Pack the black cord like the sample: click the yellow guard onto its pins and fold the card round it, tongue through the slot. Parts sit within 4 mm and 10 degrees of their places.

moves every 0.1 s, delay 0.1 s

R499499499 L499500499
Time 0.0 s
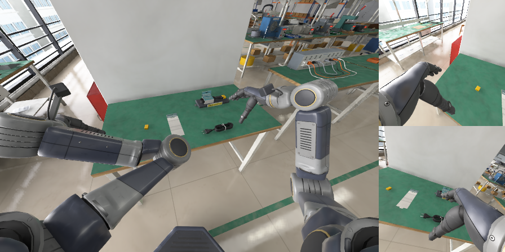C545 R549579356463591520487473596096t515488623i521606624m504606625r487607622l472604602e594606286 L410581332520581556592504461096t515512623i521394624m504394625r487393622l472396602e487583305

R499497499 L499497499
R500491499e500492500 L500491499e500492499
R500483499e500484499 L500484499e501484499
R500477498e500478501 L499477498e500479500
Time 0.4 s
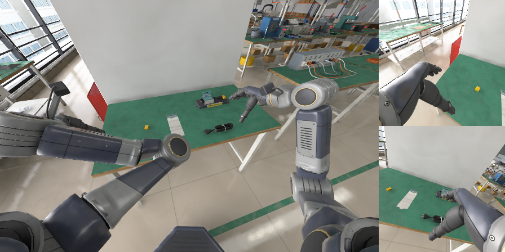C545 R549579356463591520487473596096t515488623i521606624m504606625r487607622l472604602e594605286 L410581332520581555592504461096t515512623i521394624m504394625r487393622l472396602e487582305

R499474498e500476503 L499474498e499477502
R499475499e500476503 L499476499e500477501
R499479499e500479501 L499479499e501480499
R499480499e500480500 L500480499e501481499
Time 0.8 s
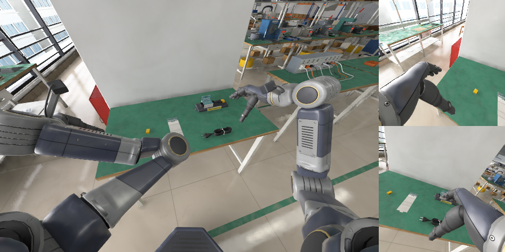C545 R549578356463591520487473596096t515488623i521606624m504606625r487607622l472604602e595606286 L410580332519581555592504461096t515512623i521394624m504394625r487393622l472396602e486582305

R499480499e499481500 L500480499e501482499
R500479499e499480500 L499480499e500481499
R499481499e499481499 L499481499e501482498
R499486499e499485496 L499487498e502486497
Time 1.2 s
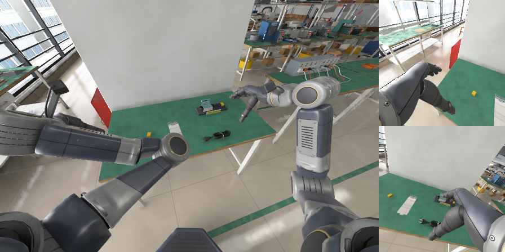C545 R549578356463591520487473596096t515488623i521606624m504606625r487607622l472604602e594605286 L410580332520581555592504461096t515512623i521394624m504394625r487393622l472396602e486582305

L499494498
hold
hold
L500499500
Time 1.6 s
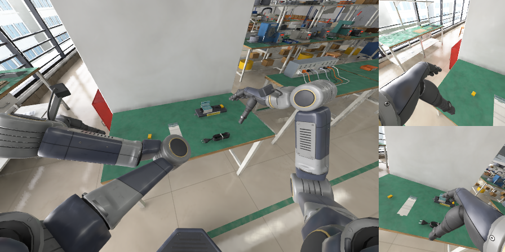C545 R549580356463591520487473596096t515488623i521606624m504606625r487607622l472604602e594606285 L410581332520581555592504461096t515512623i521394624m504394625r487393622l472396602e486583305

hold
hold
B504501495
B510501485
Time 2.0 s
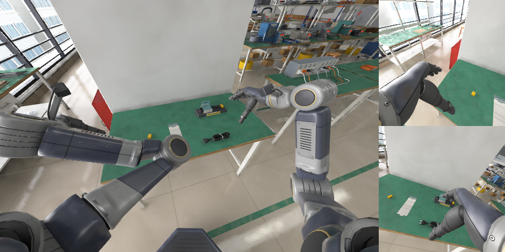C545 R549579356463591521487473596096t515488623i521606624m504606625r487607622l472604602e594606286 L410581332520581556592504461096t515512623i521394624m504394625r487393622l472396602e487583305

B518502474
B525503464
B531504455
B537504447
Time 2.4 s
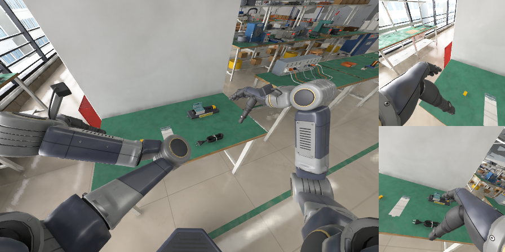C545 R549579357463591520487473596096t515488623i521606624m504606625r487607622l472604602e594606286 L410581333520581556592504461096t515512623i521394624m504394625r487393622l472396602e487583305

B542504440
B546504433
B549504428
B552504424
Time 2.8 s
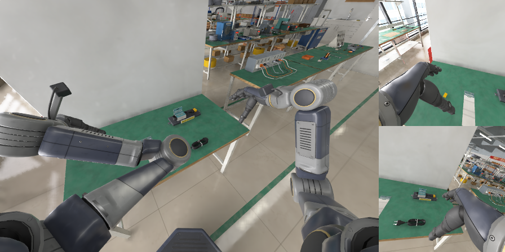C545 R549579356463591520487473596096t515488623i521606624m504606625r487607622l472604602e595606286 L410581333520581555592504461096t515512623i521394624m504394625r487393622l472396602e487583305

B554505422
B555505421
B554504421
B553504423
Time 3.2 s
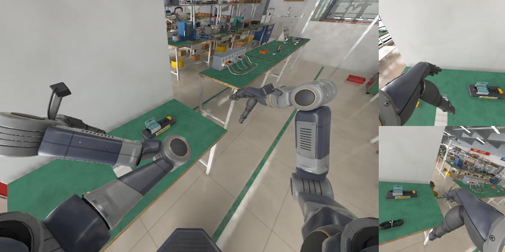C545 R549579356463591520487473596096t515488623i521606624m504606625r487607622l472604602e593606285 L410582332520581555592504461096t515512623i521394624m504394625r487393622l472396602e485583301

B550504427
B547504432
B543504437
B538504444
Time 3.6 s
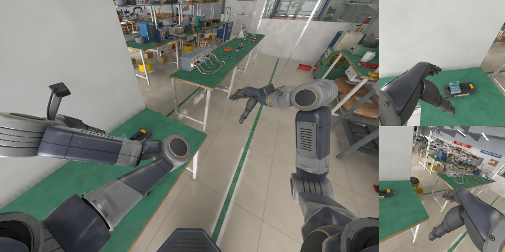C545 R549579356463591520487473596096t515488623i521606624m504606625r487607622l472604602e594606285 L410581332520581555592504461096t515512623i521394624m504394625r487393622l472396602e487583304

B532504453
B526503462
B519502472
B512502482
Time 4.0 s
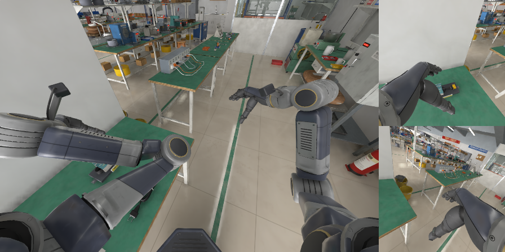C545 R549579355463591520487473596096t515488623i521606624m504606625r487607622l472604602e594606284 L410581332520581555592504461096t515512623i521394624m504394625r487393622l472396602e487582304

B505501492
hold
hold
hold
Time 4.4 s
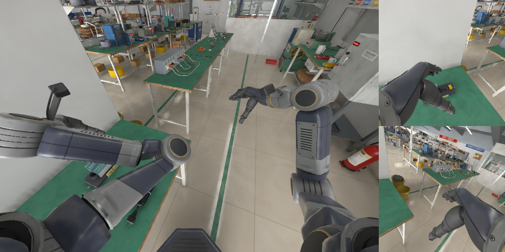C545 R549579356463591521487473595096t515488623i521606624m504606625r487607622l472604602e594606286 L410581332520581556592504461096t515512623i521394624m504394625r487393622l472396602e487583305

hold
hold
hold
hold
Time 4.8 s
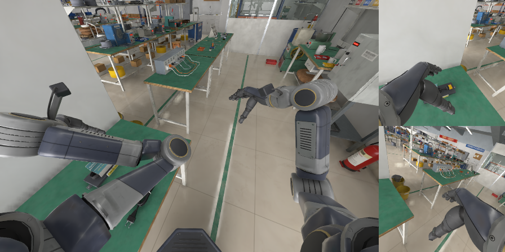C545 R549579356463591520487473596096t515488623i521606624m504606625r487607622l472604602e594606285 L410581332520581555592504461096t515512623i521394624m504394625r487393622l472396602e487583304

hold
Le495508500
Le484524501
Le474534500
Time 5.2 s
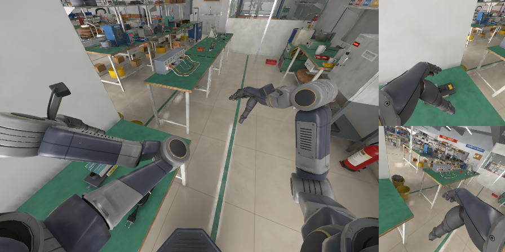C545 R549579356463591520487473596096t515488623i521606624m504606625r487607622l472604602e594606286 L410581332519581555592504461096t515512623i521394624m504394625r487393622l472396602e483587305

Le469535499
Le468532497
Le468529495
L499499499e468526494
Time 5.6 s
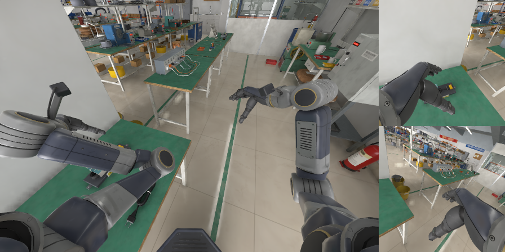C545 R549579356463591520487473596096t515488623i521606624m504606625r487607622l472604602e594606285 L410581332519581555592504461096t515512623i521394624m504394625r487393622l472396602e470601304

Le471521494
hold
hold
hold
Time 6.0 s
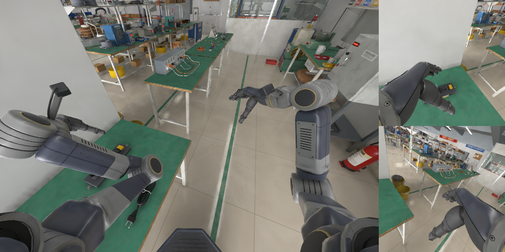C545 R549579356463591520487473596096t515488623i521606624m504606625r487607622l472604602e595606285 L410581332520581555592504461096t515512623i521394624m504394625r487393622l472396602e462607302

L502504497500506500500t500497501i500503501m500503500r500503500l500502501e503499500
L504511496499513501500t500496501i500505501m500505500r500505500l500503502e506496501
L506518494498522501500t500495501m500505500r500505500e515483508
L507524493498528501500t500494500i500506500m500505500r500505500e528456519
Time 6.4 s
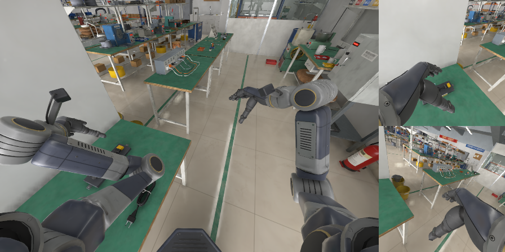C545 R549579356463591520487473596096t515488623i521606624m504606625r487607622l472604602e594606286 L412586331529582549583504444094t515508624i521399625m504398625r488398622l472398604e465603304

L509527493498531502500t500498500i500501500m500501500r500505500l500504502e530431525
L511528493497532503500t500489502i500506501m500503500e518419525
L512528492497533503500t500499500i500501500m500503500l500501501e500423520
L511528492498533503500t500491501i500505501l500501500e487437514
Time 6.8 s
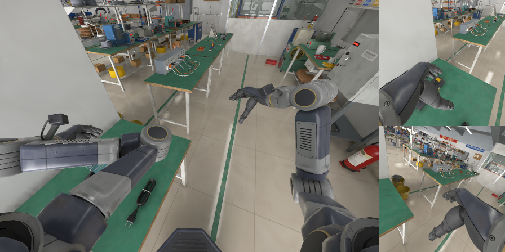C545 R549579356463591520487473596096t515488623i521606624m504606625r487607622l472604602e594606285 L417598328546584529548503412081t515500625i521405626m504402625r488403622l472401605e472571314

L511527493499533503500t500483500i500508501m500504500e481453508
L511527493499533504500t500503499i500498499m500501500e480468505
L511527493500532504500t500510499m500499500e484481504
L512527493500532504500e488491503
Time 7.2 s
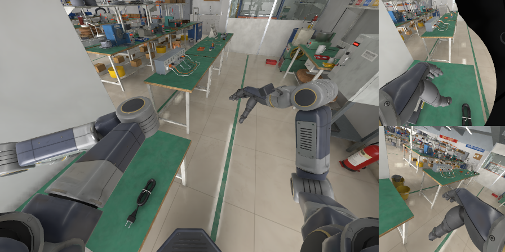C545 R549579356463591520487473596096t515488623i521606624m504606625r487607622l472604602e595606286 L423610324550586504501504400079t515499625i521405625m504404625r488403622l473406607e464556317

L512527493500532504500e492498502
L512527493501532503500e492499501
L513527493501532503500e493495500
L513526493501532503500e496490500
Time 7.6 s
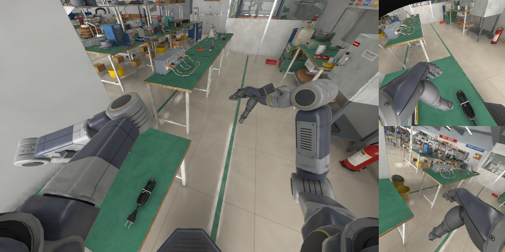C545 R549579356463591520487473596096t515488623i521606624m504606625r487607622l472604602e595605286 L429624320541589478448503415085t515503625i521403625m504403625r488403622l473406607e460554318

L513526492502532503500e496491500
L513527492502532503500e498492499
L514527492503532502500e507503499
L514526493503532502500e516517499
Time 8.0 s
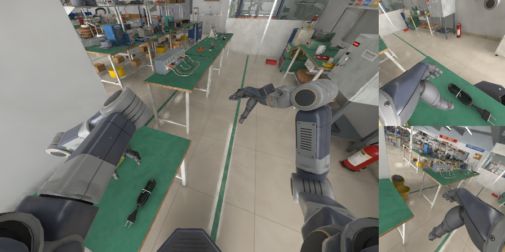C545 R549579356463591520487473596096t515488623i521606624m504606625r487607622l472604602e595605286 L434634317526591467417503444085t515503625i521403625m504403625r488403622l473406607e460552318

L514527492502532502500e520521498
R500500499 L514528491503532501500
L514527490503531501500
L514526491503531501500
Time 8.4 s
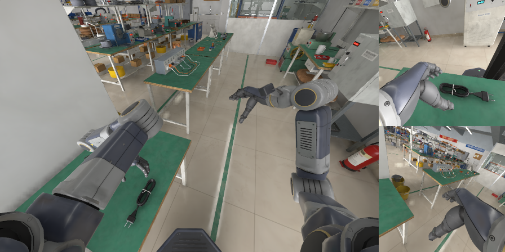C545 R549579356463591520487473596096t515488623i521606624m504606625r487607622l472604602e594606285 L439647313506592462401502490085t515503625i521403625m504403625r488403622l473406607e470562316

L514527491503532500500
L513526490503530499500e523518489
L510520492502524500500e517513491
L506513495501516500500
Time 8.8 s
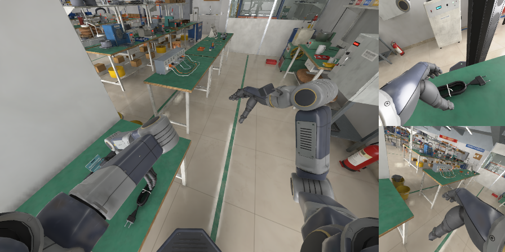C545 R549579356463591520487473596096t515488623i521606624m504606625r487607622l472604602e594606285 L444658310490594466406502533085t515503625i521403625m504403625r488403622l473406607e480570311

L503507497501508500500
hold
hold
hold
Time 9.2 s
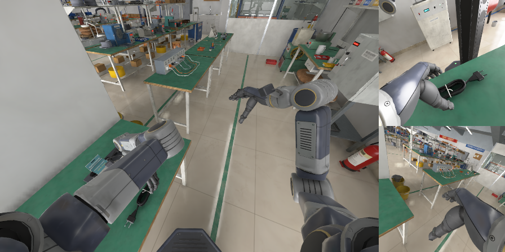C545 R549579356463591520487473596096t515488623i521606624m504606625r487607622l472604602e594606285 L445660310488594468408502540085t515503625i521403625m504403625r488403622l473406607e482572310

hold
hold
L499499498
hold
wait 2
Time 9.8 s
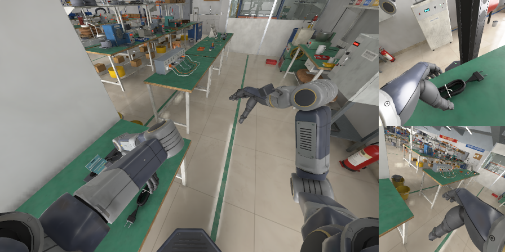C545 R549579356463591520487473596096t515488623i521606624m504606625r487607622l472604602e594606285 L445660309488594468408502540085t515503625i521403625m504403625r488403622l473406607e482572310

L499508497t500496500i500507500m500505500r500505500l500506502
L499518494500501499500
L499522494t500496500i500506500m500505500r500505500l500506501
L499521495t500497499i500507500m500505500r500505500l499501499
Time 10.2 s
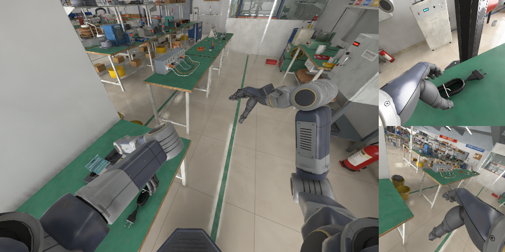C545 R549579356463591520487473596096t515488623i521606624m504606625r487607622l472604602e594606285 L445667308488594468409502541074t515499625i521410625m504409625r488408622l474416611e481576310

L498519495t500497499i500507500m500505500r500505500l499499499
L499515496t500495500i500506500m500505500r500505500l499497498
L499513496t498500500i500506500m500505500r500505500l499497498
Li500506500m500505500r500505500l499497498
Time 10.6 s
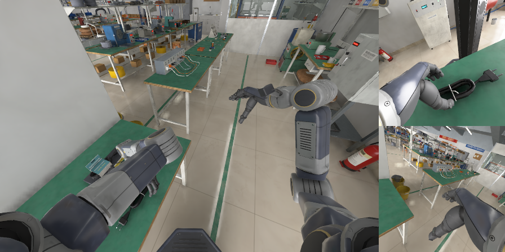C545 R549580356463590521487473596096t515488623i521606624m504606625r487607622l472604602e593606286 L444670308485594469409499541067t520499624i521419625m504415625r488415622l473418611e480579310

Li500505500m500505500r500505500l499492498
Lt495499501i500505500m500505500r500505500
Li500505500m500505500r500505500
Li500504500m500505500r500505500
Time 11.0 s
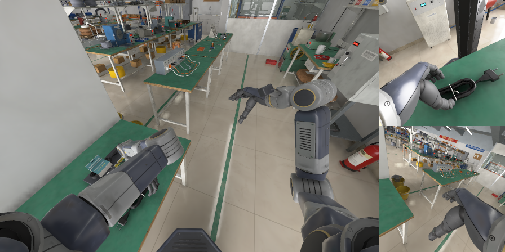C545 R549580356463591520487473596096t515488623i521606624m504606625r487607622l472604602e593606286 L444670308485594469409498541061t521500624i521426625m504422625r488421622l472410609e481579309

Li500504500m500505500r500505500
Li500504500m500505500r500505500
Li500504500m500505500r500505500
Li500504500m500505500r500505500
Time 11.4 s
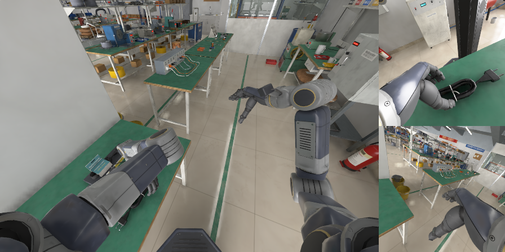C545 R549580356463591520487473596096t515488623i521606624m504606625r487607622l472604602e593606286 L444670308484594469409498541056t521500624i521431625m504428625r488428622l472410609e481579309

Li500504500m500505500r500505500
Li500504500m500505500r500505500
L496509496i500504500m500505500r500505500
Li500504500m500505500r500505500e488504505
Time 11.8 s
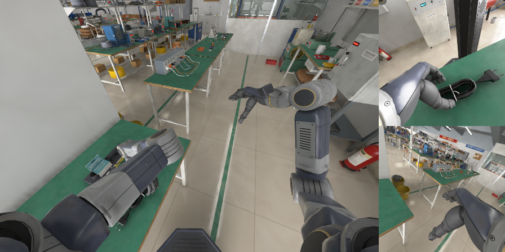C545 R549579356463591520487473596096t515488623i521606624m504606625r487607622l472604602e593606286 L444670308485594469409499541050t520500624i521436625m504434625r488434622l472410609e481579309

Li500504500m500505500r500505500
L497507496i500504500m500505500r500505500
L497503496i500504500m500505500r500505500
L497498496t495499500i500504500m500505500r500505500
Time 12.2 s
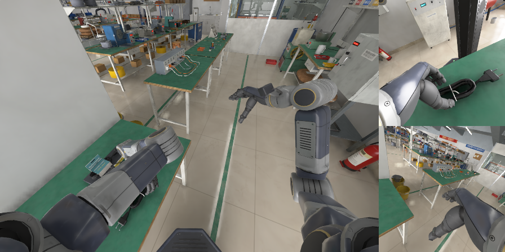C545 R549579356463591520487473596096t515488623i521606624m504606625r487607622l472604602e594606286 L444669307485594469409499541044t519499624i521440625m504440625r488440622l472410609e481578310

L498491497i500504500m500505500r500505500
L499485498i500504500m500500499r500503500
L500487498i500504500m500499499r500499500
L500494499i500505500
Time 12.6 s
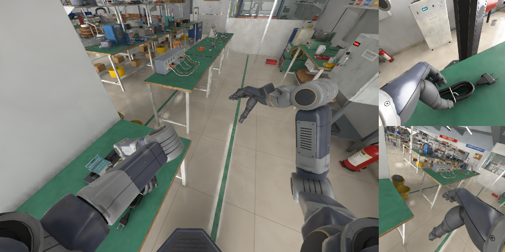C545 R549579356463591520487473596096t515488623i521606624m504606625r487607622l472604602e594606286 L444665307488594468409502541041t515499624i521445625m504442625r488443622l472410609e482575309

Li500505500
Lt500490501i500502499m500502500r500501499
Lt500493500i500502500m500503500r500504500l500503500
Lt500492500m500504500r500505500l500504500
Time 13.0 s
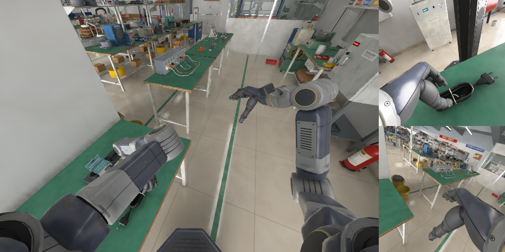C545 R549579356463591520487473596096t515488623i521606624m504606625r487607622l472604602e594606285 L444665307488594468409502541031t515492625i521449625m504443625r488443621l472411609e481575310

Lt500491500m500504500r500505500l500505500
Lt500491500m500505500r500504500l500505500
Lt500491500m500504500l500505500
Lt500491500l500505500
